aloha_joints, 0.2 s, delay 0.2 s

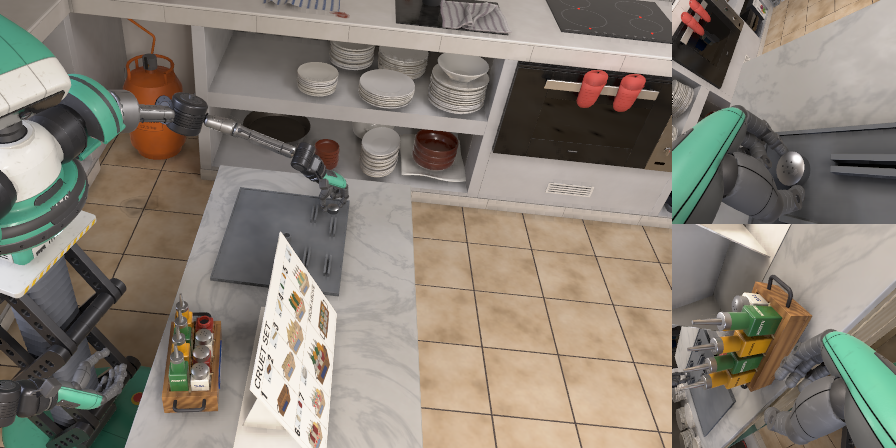R joints -52 67 24 126 121 -37 52, 322 -194 139, -2 100 -7, 68 -4 -74, 30, tips 15 24 125, 21 70 125, 4 69 125, -12 70 122, -28 72 109. L joints 45 62 -51 60 45 -50 52, 534 599 23, -1 0 -100, -70 -71 1, 22, tips 15 -22 124, 15 -73 126, 7 -44 74, -10 -40 66, -22 -39 60. Torso joints 348. Base. Camera 917 -818 1232, -19 73 -66, 94 32 9
[0.777, 1.074, -0.885, 1.042, 0.785, -0.866, 0.903, 0.23, 0.015, -0.022, 0.124, 0.015, -0.073, 0.126, 0.007, -0.044, 0.074, -0.010, -0.040, 0.066, -0.022, -0.039, 0.060, -0.904, 1.171, 0.418, 2.196, 2.111, -0.644, 0.903, 0.31, 0.015, 0.024, 0.125, 0.021, 0.070, 0.125, 0.004, 0.069, 0.125, -0.012, 0.070, 0.122, -0.028, 0.072, 0.109, 0.348, 0.000, 0.000, 0.000]

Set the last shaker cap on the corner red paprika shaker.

[0.777, 1.071, -0.886, 1.037, 0.788, -0.866, 0.899, 0.04, 0.015, -0.025, 0.124, 0.015, -0.069, 0.126, 0.006, -0.043, 0.074, -0.010, -0.040, 0.066, -0.022, -0.040, 0.059, -0.904, 1.172, 0.417, 2.197, 2.111, -0.643, 0.905, 0.32, 0.015, 0.024, 0.124, 0.021, 0.070, 0.125, 0.004, 0.069, 0.125, -0.012, 0.070, 0.122, -0.028, 0.071, 0.109, 0.347, 0.000, 0.000, 0.000]
